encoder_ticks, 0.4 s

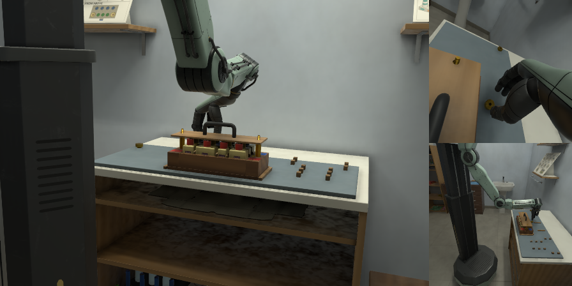R joints -36 28 68 34 -81 -66, 499 447 79, -1 0 -100, -19 98 0, 36, tips 19 28 149, 31 84 150, 8 84 150, -13 48 80. Torso joints 733. Base. Camera -251 -663 327, 56 80 -19, 82 -57 3
1644,2368,2827,2431,1124,1300,36,19,28,149,31,84,150,8,84,150,-13,48,80,733,0,0,2048

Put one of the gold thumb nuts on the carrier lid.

1644,2365,2809,2434,1146,1284,36,19,29,149,31,83,150,8,83,150,-13,48,80,733,0,0,2048
